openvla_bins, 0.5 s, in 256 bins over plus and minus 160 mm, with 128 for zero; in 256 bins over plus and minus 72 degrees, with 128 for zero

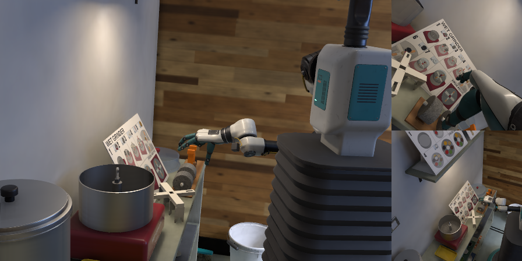R -7 92 1620, -50 71 50, -85 -50 -14, 96, tips 15 -12 123, 24 105 124, 6 106 125, -10 40 67, -21 39 60. Base. Camera 692, 8 -96 -27

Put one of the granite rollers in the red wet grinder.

134 137 133 117 136 128 255 128 128 128 128 128 128 128 128 128 128 128 128 128 128 128 128 128 128
